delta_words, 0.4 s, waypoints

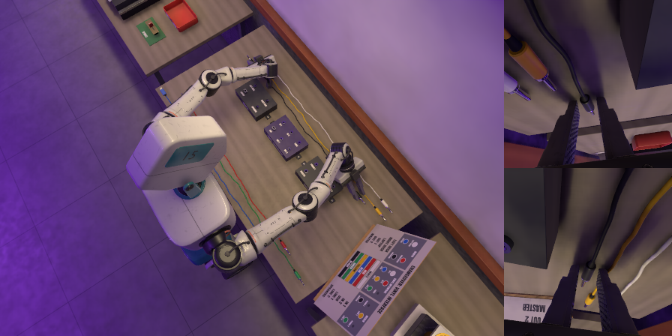R 368 1442 337, 41 76 -50, 78 0 63, 25. L -89 1442 1027, -35 67 66, -88 1 -47, 25. Base. Camera 1459, -6 95 31, 100 6 0

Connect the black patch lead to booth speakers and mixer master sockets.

R down 4 tipaway 0 close 25 L down 3 tipaway 0 close 25 B500500500
